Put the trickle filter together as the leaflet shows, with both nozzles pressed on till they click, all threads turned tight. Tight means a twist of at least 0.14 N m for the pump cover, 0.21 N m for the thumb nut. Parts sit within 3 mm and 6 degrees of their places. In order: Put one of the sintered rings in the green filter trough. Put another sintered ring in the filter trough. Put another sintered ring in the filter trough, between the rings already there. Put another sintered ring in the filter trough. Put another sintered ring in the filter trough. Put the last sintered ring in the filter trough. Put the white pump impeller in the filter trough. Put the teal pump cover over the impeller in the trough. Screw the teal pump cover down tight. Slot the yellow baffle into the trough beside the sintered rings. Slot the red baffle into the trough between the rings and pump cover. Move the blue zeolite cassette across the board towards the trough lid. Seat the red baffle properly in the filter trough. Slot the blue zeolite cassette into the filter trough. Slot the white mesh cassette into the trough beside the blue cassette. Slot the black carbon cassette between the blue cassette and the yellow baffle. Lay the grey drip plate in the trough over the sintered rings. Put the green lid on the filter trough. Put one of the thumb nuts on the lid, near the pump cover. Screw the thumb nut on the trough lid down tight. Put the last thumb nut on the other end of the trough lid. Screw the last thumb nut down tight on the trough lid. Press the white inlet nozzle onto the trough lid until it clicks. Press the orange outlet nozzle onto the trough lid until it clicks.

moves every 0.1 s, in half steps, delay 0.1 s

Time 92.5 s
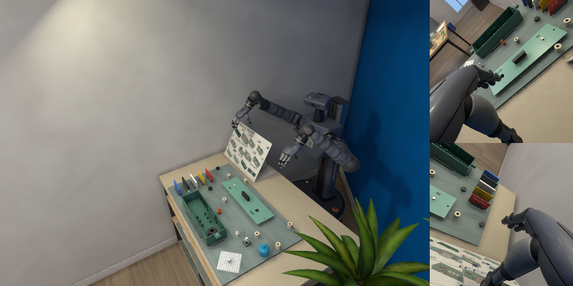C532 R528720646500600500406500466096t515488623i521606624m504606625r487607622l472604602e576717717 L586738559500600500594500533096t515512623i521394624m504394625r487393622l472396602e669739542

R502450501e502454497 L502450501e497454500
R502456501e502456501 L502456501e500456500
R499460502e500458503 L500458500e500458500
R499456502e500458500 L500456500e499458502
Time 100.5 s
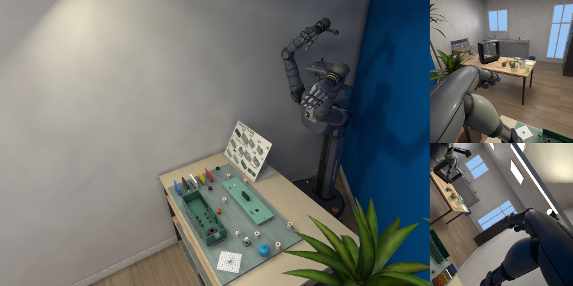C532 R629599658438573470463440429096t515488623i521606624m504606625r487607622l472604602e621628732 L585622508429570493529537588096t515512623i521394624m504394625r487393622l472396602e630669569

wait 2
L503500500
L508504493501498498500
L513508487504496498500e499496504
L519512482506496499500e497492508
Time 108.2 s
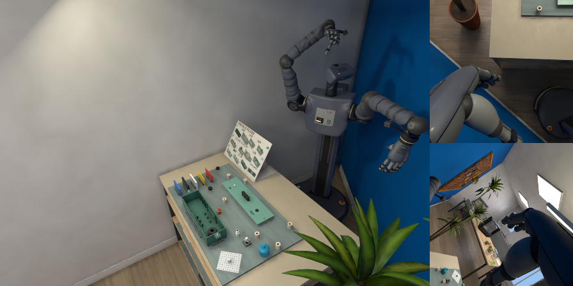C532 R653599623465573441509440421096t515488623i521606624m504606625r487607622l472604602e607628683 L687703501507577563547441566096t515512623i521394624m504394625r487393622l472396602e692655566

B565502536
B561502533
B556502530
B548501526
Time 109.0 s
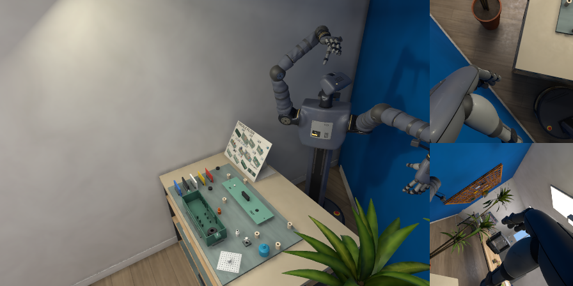C532 R638599581476573436521440423096t515488623i521606624m504606625r487607622l472604602e582628632 L692704467497577564535441573096t515512623i521394624m504394625r487393622l472396602e686655531

B500500494
B499500488
L499500502 B500500481
B501500474
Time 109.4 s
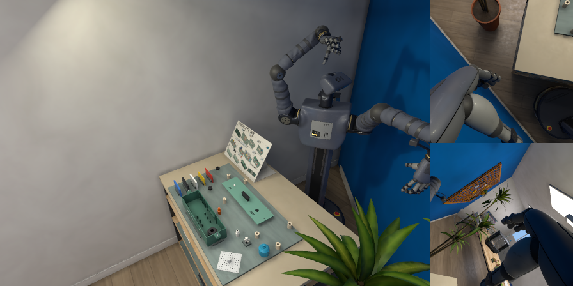C532 R638598583474573437520440423096t515488623i521606624m504606625r487607622l472604602e582628631 L689703468498577564537441572096t515512623i521394624m504394625r487393622l472396602e684655529

L496502495 B501500468
R497500498 L497500498 B501500462
L498498503500502500500 B502500456
B502500450
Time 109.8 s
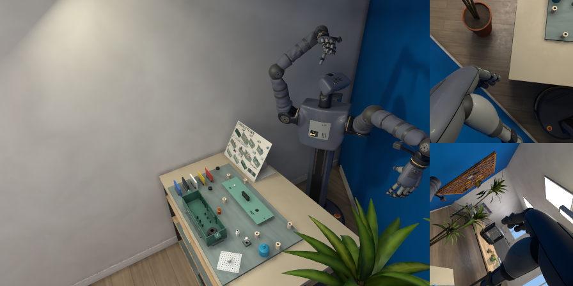C532 R631599585467573440511440421096t515488623i521606624m504606625r487607622l472604602e582628641 L668704464505577564545441567096t515512623i521394624m504394625r487393622l472396602e670655526

B501500445
B501500440
L498500499 B502500436
B502500431
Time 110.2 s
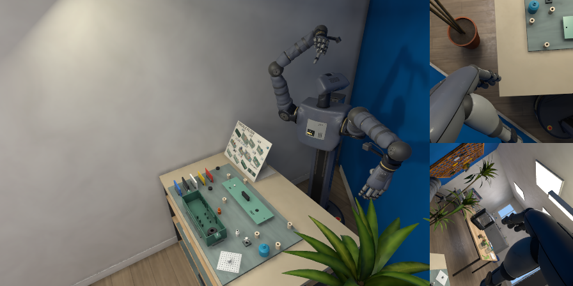C532 R624599590458573446499440420096t515488623i521606624m504606625r487607622l472604602e583628650 L643704465515577562555441559096t515512623i521394624m504394625r487393622l472396602e657655526

B502500427
B502500424
R499500504 B503500421
L500498502 B503500418
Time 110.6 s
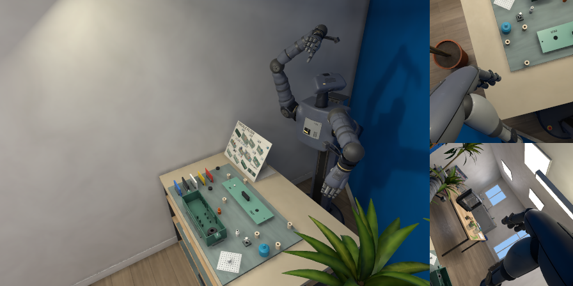C532 R614599600446573458479440423096t515488623i521606624m504606625r487607622l472604602e590628670 L601704474530577556568441544096t515512623i521394624m504394625r487393622l472396602e627655530

B502500416
B502500415
B502500414
B503500413
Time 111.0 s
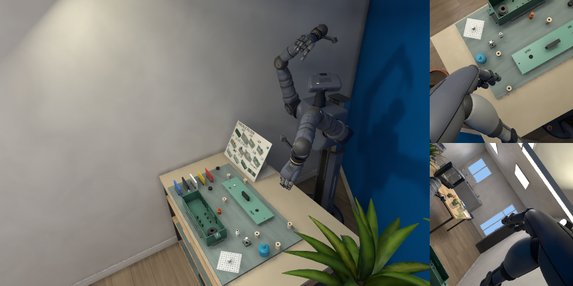C532 R607599610438573471463440429096t515488623i521606624m504606625r487607622l472604602e598628682 L567703490542577548576441528096t515512623i521394624m504394625r487393622l472396602e608655538

L500500502 B503500413
B503500414
B502500415
B502500417
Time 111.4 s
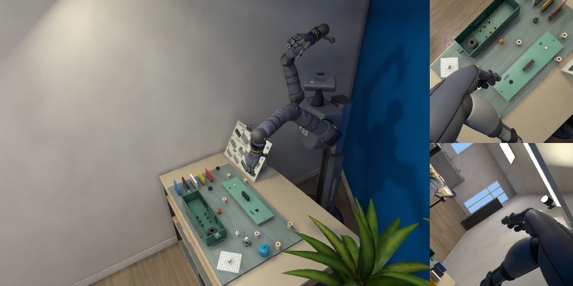C532 R602599625433573489444440443096t515488623i521606624m504606625r487607622l472604602e616628698 L530704522554577535581441505096t515512623i521394624m504394625r487393622l472396602e580655558

B502500419
B502500422
B502500425
B503500430
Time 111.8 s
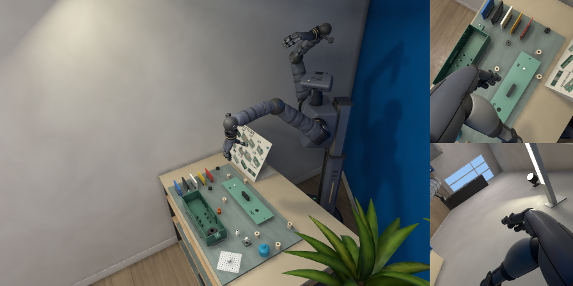C532 R602599637432573503433440456096t515488623i521606624m504606625r487607622l472604602e629628705 L510703551560577523580441488096t515512623i521394624m504394625r487393622l472396602e568655573

B503500434
L500500497 B502500438
B501500443
B501500449
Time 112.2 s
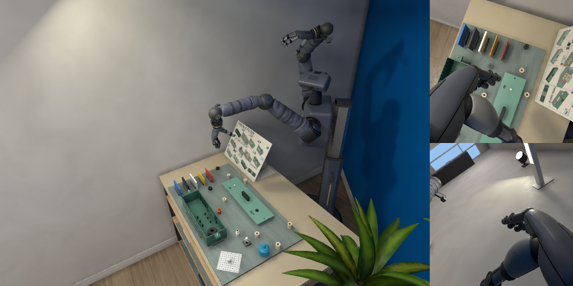C532 R604599648434573517426440470096t515488623i521606624m504606625r487607622l472604602e643628709 L496704581563577511576441473096t515512623i521394624m504394625r487393622l472396602e558655592

B501500455
L501500498 B502500461
R498500499 B501500467
B501500473
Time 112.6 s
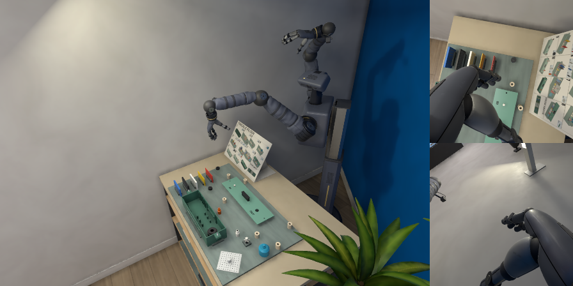C532 R606599655436573525423440479096t515488623i521606624m504606625r487607622l472604602e654628711 L491703602564577502572441463096t515512623i521394624m504394625r487393622l472396602e553655607

B501500479
L502498497 B501500486
R499500497 L500500496 B500500493
hold
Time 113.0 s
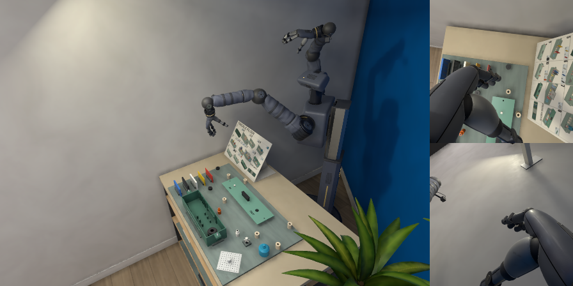C532 R607599658438573529422440484096t515488623i521606624m504606625r487607622l472604602e659628711 L489703611564577499570441459096t515512623i521394624m504394625r487393622l472396602e551655614

hold
hold
hold
hold
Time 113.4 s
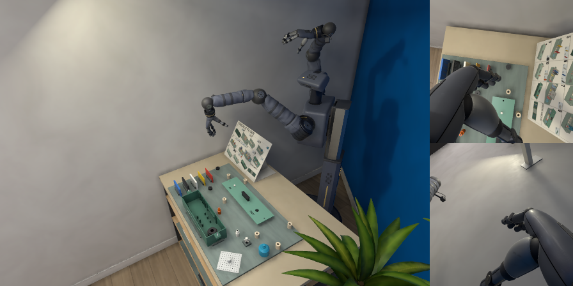C532 R607599657438573529422440484096t515488623i521606624m504606625r487607622l472604602e659628711 L489704611564577499570441459096t515512623i521394624m504394625r487393622l472396602e551655614

hold
Li499500500m500508500r500502501
Li497500500m500530494r500525500l501510505
Li495500500m501553474r501555484l504540505
Li495500500m502550454r502559458l507562483
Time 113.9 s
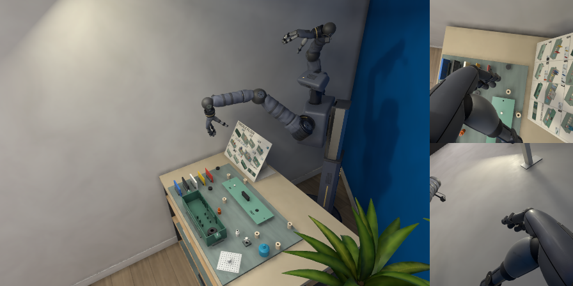C532 R607599657438573529422440484096t515488623i521606624m504606625r487607622l472604602e659628711 L489704611564577499570441459096t515512623i520394624m504406624r487401623l472398603e551655614

Lm502529458r502537446l506551456
Lm501509476r501512463l503523457
Lr501501485l500502474
Lm500500498r500499497l500499494
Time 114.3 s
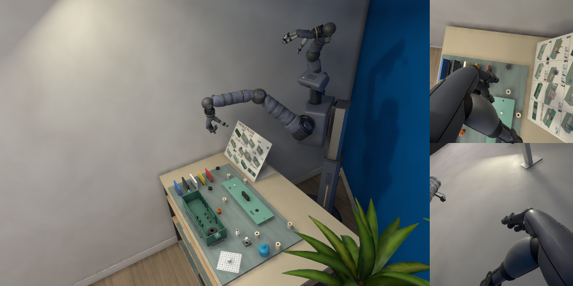C532 R607599657438573529422440484096t515488623i521606624m504606625r487607622l472604602e659628711 L489704611564577499570441459072t515512623i515395624m506456577r490460570l479462569e551655614

Lm500500499r500500498l501500498
Lr500500499l501500498
hold
hold
hold
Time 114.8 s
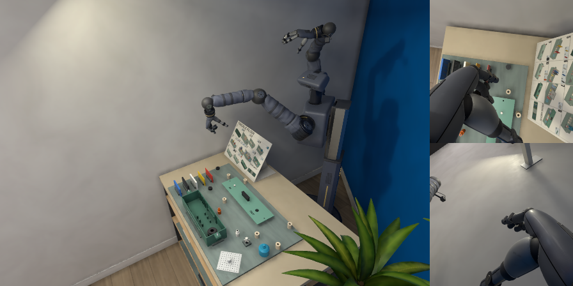C532 R607599657438573529422440484096t515488623i521606624m504606625r487607622l472604602e659628711 L489704611564577499570441459072t515512623i515395624m506457574r490460566l479461560e551655614

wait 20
L501510482501490505500t500495502i500511502
L501524463501480510500t500488502i500517502
L501548444502470515500t500489501i500515501
L501572433503464518500t500488500i500511500
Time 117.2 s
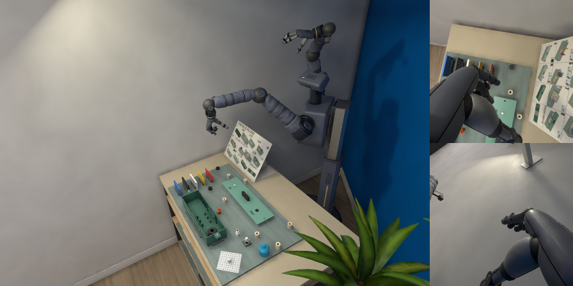C532 R607599657438573529422440484096t515488623i521606624m504606625r487607622l472604602e659628711 L489707606560580505576445466057t515504625i515408626m506457574r490460566l479461560e554652614

L501586428504460521500t500490500i500511500e512486496
L501590428503460523500t500489500i500511500e506488490
L503590429503458523500t500489500i500510500e499494486
L503590429503458523500t500490500i500505500e494500480
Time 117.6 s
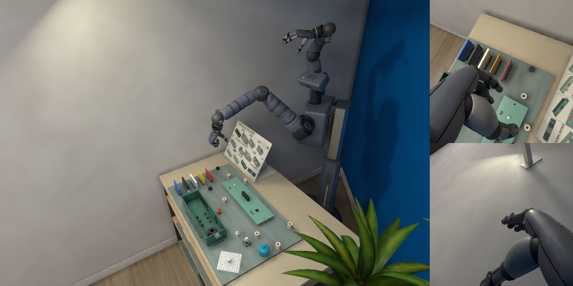C532 R607599657438573529422440484096t515488623i521606624m504606625r487607622l472604602e659628711 L489723594545586522589457486039t515493625i515420626m506457574r490460566l479461560e555651613

L502590431503458523500t500491500i500504500e488502469
L501590433503456523500t500491499i501513498m500500499r500500499l500499499e485504458
L502592431503456523500t500499500i500501500m500499500r500499500l500499500e482506445
L502592431503458523500t500493499i500506499m500500499r500500499e479510431
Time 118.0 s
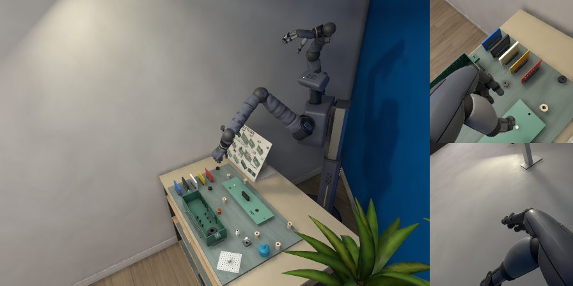C532 R607599657438573529422440484096t515488623i521606624m504606625r487607622l472604602e659628711 L488745578518591536595474519020t515479624i516432625m506457574r490460566l479461559e551651603

L504592432503458523500t500501500i499495500m500500501r500500501
L504592435501456522500
L504592435501456522500
L503592434503458523500t500501500l500501500
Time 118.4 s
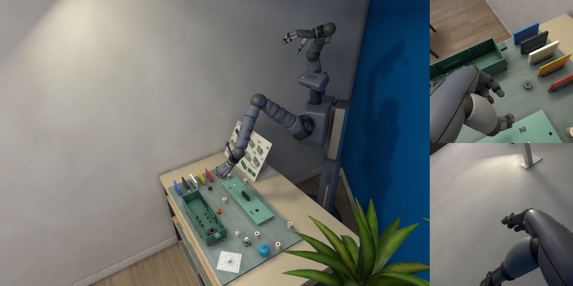C532 R607599657438573529422440484096t515488623i521606624m504606625r487607622l472604602e659628711 L488763565495592540589486544021t515479624i515429625m506457574r490460566l479460560e547655591

L499588436501462522500
L499580441502464520500
L500562453502472515500
L503544464500480512500
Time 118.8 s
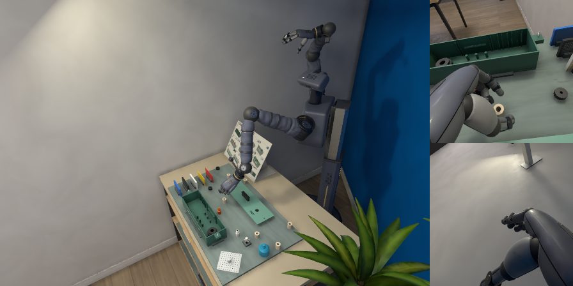C532 R607599657438573529422440484096t515488623i521606624m504606625r487607622l472604602e659628711 L488782552471588537574497567023t515480624i515427625m506456575r490460566l479461560e536674589

L501522482499490506500
L500504496501496503500
hold
L499498502
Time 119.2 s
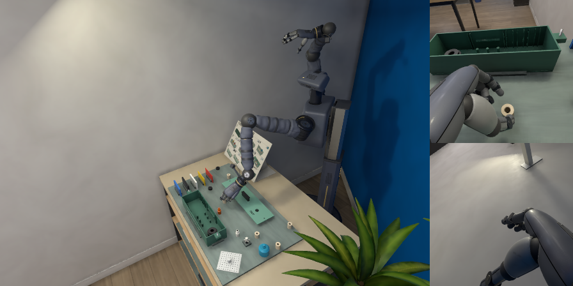C532 R607599657438573529422440484096t515488623i521606624m504606625r487607622l472604602e659628711 L488788547463586534568500574023t515480624i515427625m506456575r490460566l479461560e533682588

L499502502
L498512503e497508501
L498522503498500499500e495518497
L500526504
